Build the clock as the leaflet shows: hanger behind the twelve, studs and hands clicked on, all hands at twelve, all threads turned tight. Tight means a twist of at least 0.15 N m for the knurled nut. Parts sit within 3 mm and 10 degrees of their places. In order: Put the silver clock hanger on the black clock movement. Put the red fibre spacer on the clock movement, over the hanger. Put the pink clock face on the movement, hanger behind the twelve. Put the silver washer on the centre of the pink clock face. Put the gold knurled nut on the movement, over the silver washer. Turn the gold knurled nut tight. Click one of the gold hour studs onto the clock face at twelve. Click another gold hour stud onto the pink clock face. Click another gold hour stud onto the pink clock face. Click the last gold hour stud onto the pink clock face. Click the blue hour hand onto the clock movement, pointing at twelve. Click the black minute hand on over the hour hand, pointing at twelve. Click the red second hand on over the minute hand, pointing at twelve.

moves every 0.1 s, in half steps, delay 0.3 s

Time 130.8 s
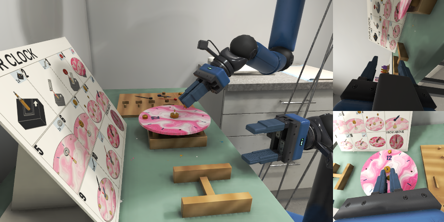C521 R512554400427562470461500592014e608533476 L543559355406500467500600500060e666518364

R497510465499496498500
R499508481
R499504491
hold
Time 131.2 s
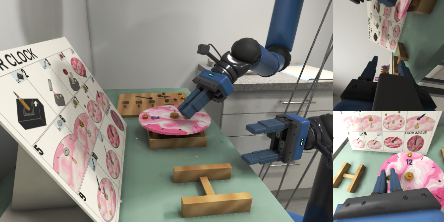C521 R511555384429561465455500589014e601531467 L543559355406500467500600500060e666518364

hold
hold
hold
R493502493
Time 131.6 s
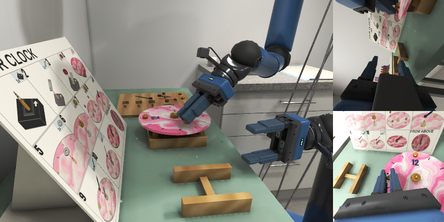C521 R511557381430562464454500589014e600531465 L543559355406500467500600500060e666518364

R482502486
R481504484
R485508486
R491512491
R498512497
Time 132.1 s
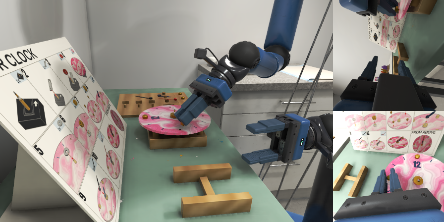C521 R509557379430562464454500589014e599531463 L543559355406500467500600500060e666518364

hold
R501506502500500500500
hold
hold
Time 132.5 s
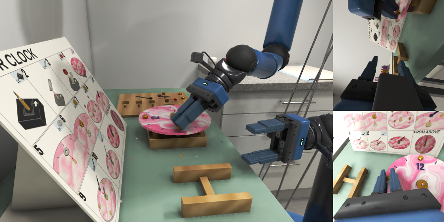C521 R507559377430562464454500589014e597530461 L543559355406500467500600500060e666518364

hold
R500504500
R500508500
R500512500
R500514500
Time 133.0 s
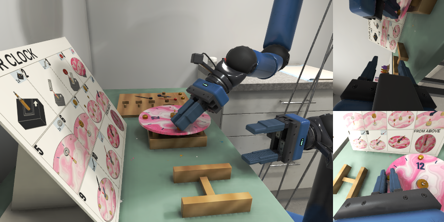C521 R507560378430562464454500589013e597530462 L543559355406500467500600500060e666518364

hold
hold
hold
R500508500
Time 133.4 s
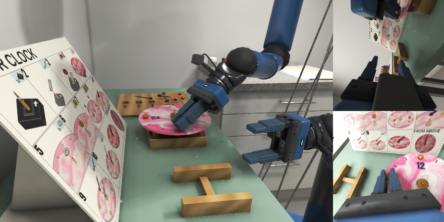C521 R507560378429561464454500589013e597530462 L543559355406500467500600500060e666518364

R500502500500500497510
R500502500502500499508
hold
hold
hold
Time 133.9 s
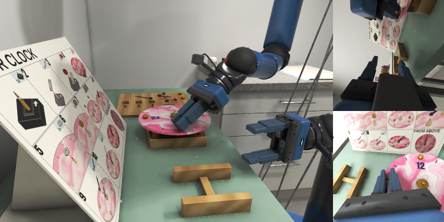C521 R507560378430561464454500589013e597530462 L543559355406500467500600500060e666518364

hold
R498482501
R500466503
R501466509
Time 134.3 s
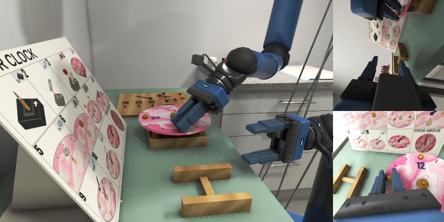C521 R507560378430561464454500589021e597530462 L543559355406500467500600500060e666518364

R502474520500502500500
R504482546500506500500
R507490571499508498500
R508496590500512500500
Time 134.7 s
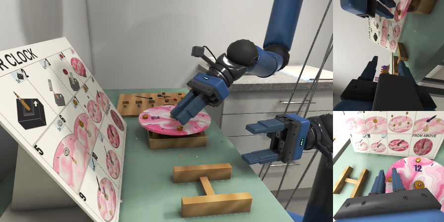C521 R507555378430561464454500589021e597530462 L543559355406500467500600500060e666518364

R507500603500516500500
R507504606500520500500
R507504606500522500500
R510506606501524502500
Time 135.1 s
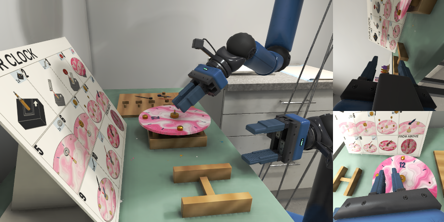C521 R509552393428562468460500592021e603532470 L543559355406500467500600500060e666518364

R510508606501524502500
R507510606500524500500
R507512606500524500500
R510512606500524500500
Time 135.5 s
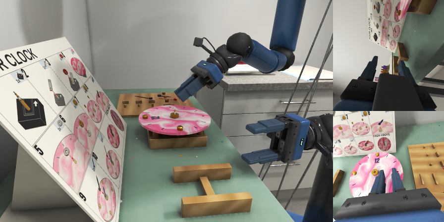C521 R510553417424562480475500597021e613533481 L543559355406500467500600500060e666518364

R510514606501524502500
R510516606503522500500
R510518603502520499500
R509522599500518500500
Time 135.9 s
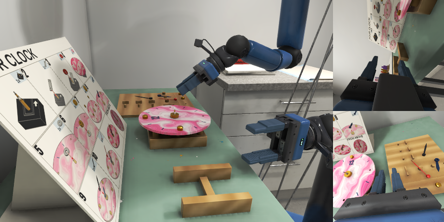C521 R512555437422562492490501600021e624532488 L543559355406500467500600500060e666518364

R508524590500516500500
R508526573500512500500
R505526555501508502500
R504524534503506500500
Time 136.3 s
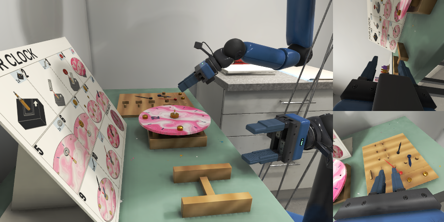C521 R514560463421562506508500600021e634529488 L543559355406500467500600500060e666518364

R502518516
R500510507
R500504503
hold
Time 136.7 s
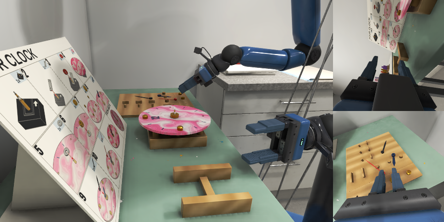C521 R515565476422561512515500599021e639528485 L543559355406500467500600500060e666518364

hold
hold
R500510500
R500520500
R500522500
